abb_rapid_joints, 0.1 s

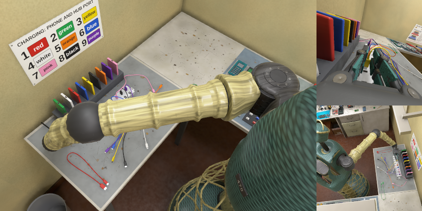R joints 88 -1 -22 67 -31 -88 -30, 622 -535 87, -77 -63 -12, -64 77 0, 15. Torso joints 806. Camera 506 108 1117, -17 -51 -84, -98 20 7
MoveAbsJ [87.6,-0.6,-22.2,66.6,-31.5,-87.8,-29.9], vmax, fine, tool0;
g_MoveTo 14.9;
Set_torso [806.0];

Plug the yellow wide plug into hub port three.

MoveAbsJ [87.6,-0.6,-22.3,66.6,-31.5,-87.5,-29.7], vmax, fine, tool0;
g_MoveTo 5.6;
